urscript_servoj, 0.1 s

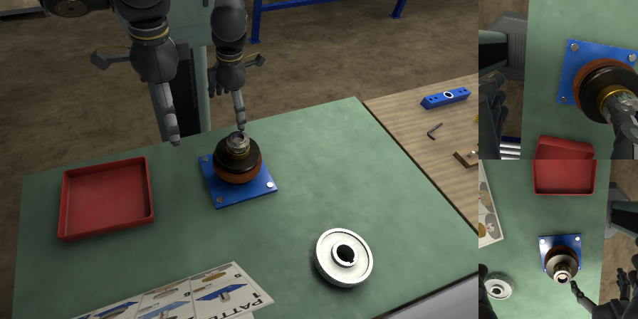R joints 144 26 -114 122 -66 42 4, 405 -103 311, -1 -1 -100, -100 0 1, 126, tips 0 -93 133, 23 92 135, 0 92 135, -23 92 135. L joints 118 20 -100 142 -70 16 37, 302 68 170, 0 1 -100, 100 9 0, 125, tips 0 70 146, 23 -72 147, 0 -73 147, -23 -72 147. Torso joints 679. Base. Camera 855 -131 716, -56 24 -80, 35 94 4
servoj([2.5207, 0.4623, -1.9983, 2.1323, -1.1553, 0.7304, 0.0683]) # right
rq_move(0) # right
set_thumb([0.000, -0.093, 0.133]) # right
set_index([0.023, 0.092, 0.135]) # right
set_middle([0.000, 0.092, 0.135]) # right
set_ring([-0.023, 0.092, 0.135]) # right
servoj([2.0571, 0.3528, -1.7500, 2.4790, -1.2202, 0.2765, 0.6479]) # left
rq_move(2) # left
set_thumb([0.000, 0.070, 0.146]) # left
set_index([0.023, -0.072, 0.147]) # left
set_middle([0.000, -0.073, 0.147]) # left
set_ring([-0.023, -0.072, 0.147]) # left
set_torso([0.679])
set_base([0.000, 0.000, 0.0000])

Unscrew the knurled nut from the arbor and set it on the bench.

servoj([2.5207, 0.4630, -1.9980, 2.1333, -1.1552, 0.7300, 0.0689]) # right
servoj([2.0949, 0.3929, -1.7096, 2.4722, -1.2185, 0.3510, 0.3731]) # left
rq_move(23) # left
set_thumb([0.000, 0.067, 0.145]) # left
set_index([0.023, -0.064, 0.147]) # left
set_middle([0.000, -0.065, 0.147]) # left
set_ring([-0.023, -0.064, 0.147]) # left
set_base([0.000, 0.000, -0.0002])
